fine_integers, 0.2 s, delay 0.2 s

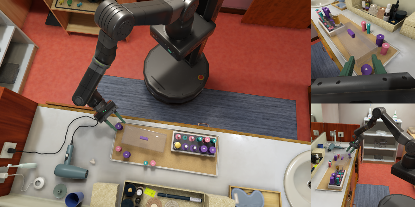R 646 189 92, -4 85 -53, 100 5 0, 44. Camera 621 437 1073, -18 -21 -96, -74 67 0
64555,18923,9196,-15596,-16426,-8631,4406

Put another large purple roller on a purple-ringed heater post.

65219,18012,8004,-15752,-16311,-8741,4406
